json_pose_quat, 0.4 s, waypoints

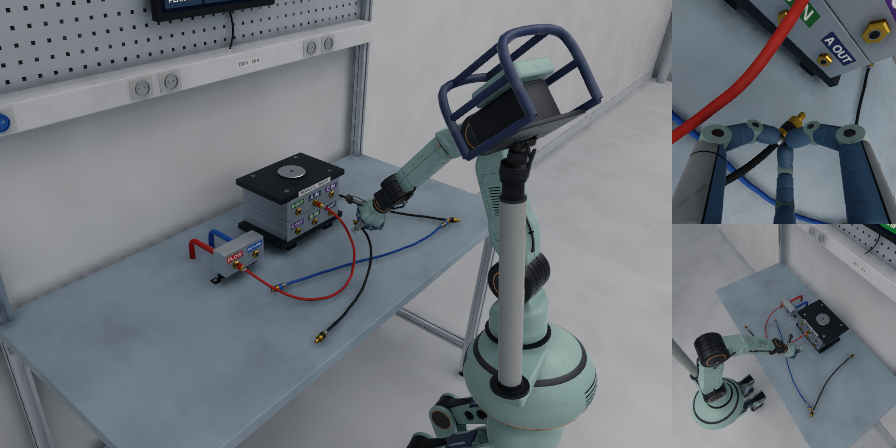R 493 -112 85, 57 -23 -79, -10 -97 21, 8, tips 0 -13 133, 9 5 129, -10 7 134. Base. Camera -283 1257 1009, 46 -73 -51, -83 -55 4
{"arm": {"position": [0.493, -0.112, 0.085], "rotation": [0.116, 0.945, -0.016, 0.304], "gripper": 0.008, "thumb": [0.000, -0.013, 0.133], "index": [0.009, 0.005, 0.129], "middle": [-0.010, 0.007, 0.134]}, "base": [0.000, 0.000, 0.000]}

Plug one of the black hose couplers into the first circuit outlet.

{"arm": {"position": [0.569, -0.131, 0.068], "rotation": [0.039, 0.922, 0.159, 0.350], "gripper": 0.000, "thumb": [0.000, -0.007, 0.129], "index": [0.010, 0.005, 0.130], "middle": [-0.004, 0.002, 0.129]}}
